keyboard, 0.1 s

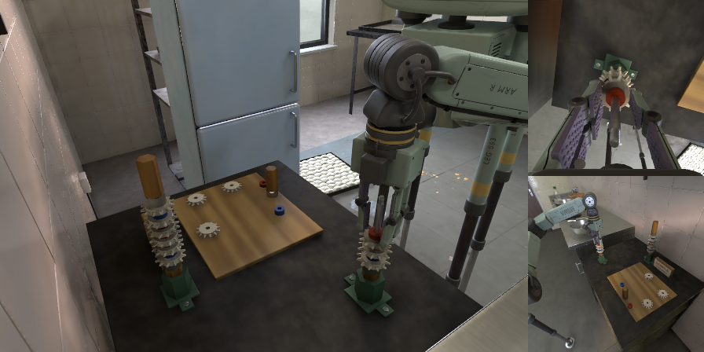R 160 357 435, 0 100 0, -73 0 68, 33. Base. Camera 525, -3 51 86, 100 5 0

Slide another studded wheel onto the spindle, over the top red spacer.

> r16 z37
